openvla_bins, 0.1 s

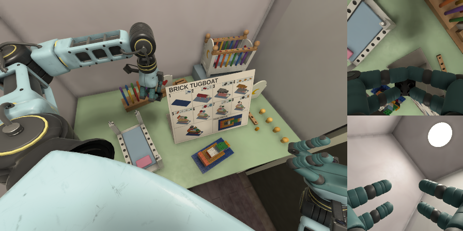R 264 45 197, -37 -78 -51, 75 8 -66, 34, tips 19 -25 109, 19 25 109, -19 25 110, -19 -25 110. L -82 -83 543, 1 53 85, 27 -82 51, 0, tips 19 7 104, 19 -4 101, -19 -14 109, -19 14 109. Base. Head 29 57. Camera 659, 0 -54 -84

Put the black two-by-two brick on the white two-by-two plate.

128 128 128 128 128 128 77 128 128 128 128 128 128 128 128 128 128 128 128 142 143 122 128 136 141 0 128 131 130 128 125 131 128 125 131 128 130 131 128 128 128 128 128
